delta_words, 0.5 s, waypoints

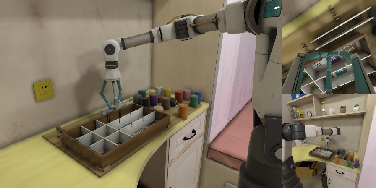R -137 410 945, 0 100 -1, 99 0 -16, 8, tips 0 -12 198, 9 5 197, -8 5 197. Base. Camera 494, 0 34 94, 100 0 0

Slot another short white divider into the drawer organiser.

R left 2 down 6 away 99 cw 31 open 9t500496501i505503502m495503502 B500500500
